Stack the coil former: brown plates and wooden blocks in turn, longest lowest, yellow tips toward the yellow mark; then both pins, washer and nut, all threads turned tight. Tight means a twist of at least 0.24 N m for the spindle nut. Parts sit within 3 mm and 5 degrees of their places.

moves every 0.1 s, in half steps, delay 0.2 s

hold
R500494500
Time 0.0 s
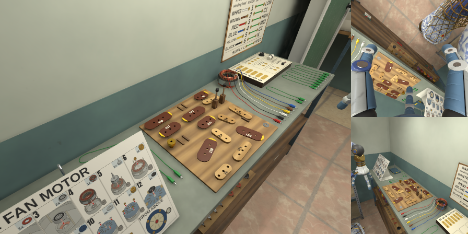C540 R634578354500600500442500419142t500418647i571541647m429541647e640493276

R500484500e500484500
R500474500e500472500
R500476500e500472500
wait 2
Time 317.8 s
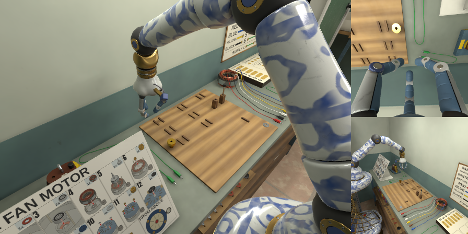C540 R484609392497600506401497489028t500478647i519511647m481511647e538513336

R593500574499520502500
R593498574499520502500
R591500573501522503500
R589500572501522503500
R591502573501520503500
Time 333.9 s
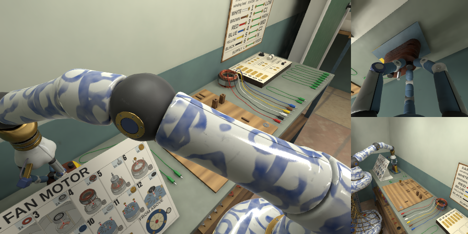C540 R412624332494600506404493527021t500482646i516509646m484509646e491541306

R517434511m499500500
R535424520
R561434535
R582452551
R594474557
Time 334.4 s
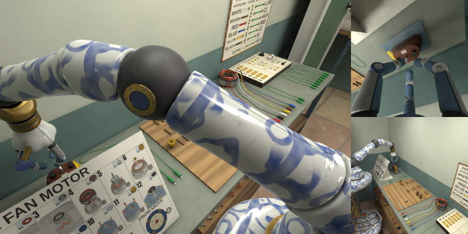C540 R422607338494600506404492527023t500481646i517510646m483509646e498527308

R600492560
R602498561499500497500
R601500562
R601500562
R600500560497500496500
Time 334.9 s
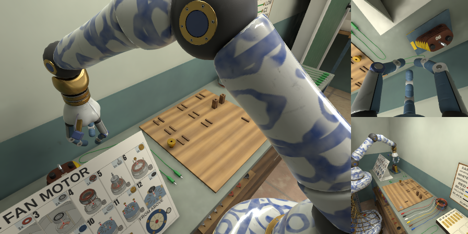C540 R446605353494600506404493527023t500481646i517510646m483509646e516511314

R602500556
R604500555
R605500553
R606500552499500497500
R605500549
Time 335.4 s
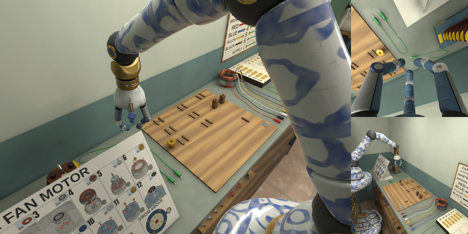C540 R477605371495600504404494527023t500481646i517510646m483509646e530504319

R606500547499500497500
R607500545
R608498544499500497500
R612500541
R611500538
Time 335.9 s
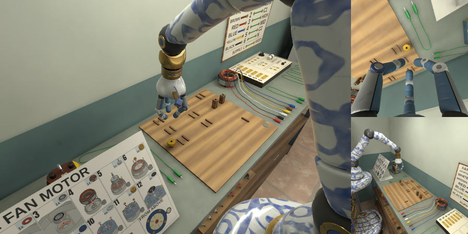C540 R506605383496600503404496527023t500481646i517510646m483509646e544500322

R612500536499502497500
R612500535497502496500
R612500535
R612500536
R612500536499500497500
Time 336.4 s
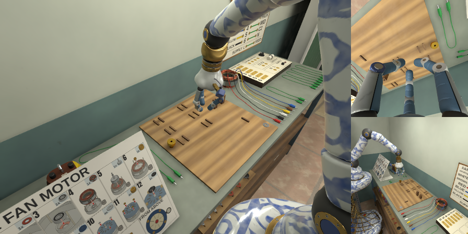C540 R537606393497600502404497528023t500481646i517510646m483509646e555499325

R612500535
R611500534
R612502535499500497500
R612504535
R612508535
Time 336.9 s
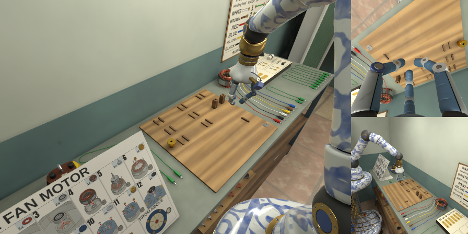C540 R568606403499600500404499528023t500481646i517510646m483509646e567503331

R609516533
R606528534499500497500
R598548532
R589566527
R572584521
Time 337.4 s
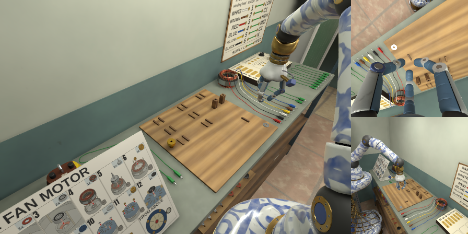C540 R596614412499600499404500528023t500481646i517510646m483509646e579513341

R553596516
R530598511
R512588506
R504568502
R500546500
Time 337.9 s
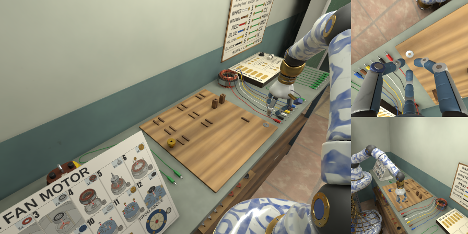C540 R607639415500600499404500528023t500481646i517510646m483509646e588530351

R498524499
hold
hold
hold
R496514503
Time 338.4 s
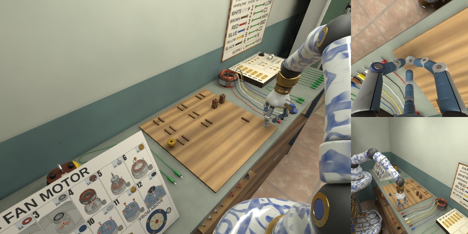C540 R607643415500600500404500528023t500481646i517510646m483509646e588533352

R493526505
R494528504
R497520501
R500510500
hold
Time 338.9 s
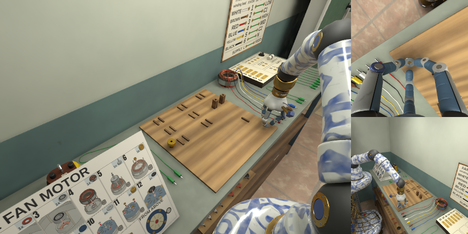C540 R606648416500600500404500528023t500481646i517510646m483509646e588537354

hold
R498500499
hold
R500502500
R500504500
R500506500
R500506500
R500500500
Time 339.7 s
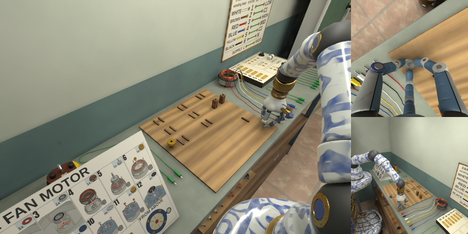C540 R606650416500600500404500528023t500481646i517510646m483509646e588537354

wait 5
R500498500
R500496500t500499501i500499501
hold
hold
Rt500501500
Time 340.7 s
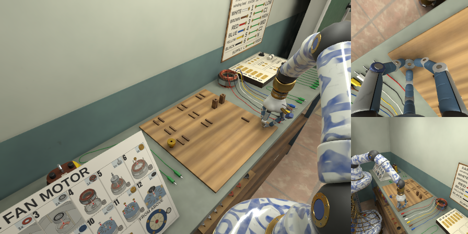C540 R606649416500600500404500528023t500480647i517509647m483509646e588537354

Ri500500499
Rt500504499i496498499m502499500
Rt500506500i494497500m504498501
Ri495498500m504498500
Rt500505500i495498500m504498500
Rt500505500i495497500m505497500
Rt500505500i499500500m501500500
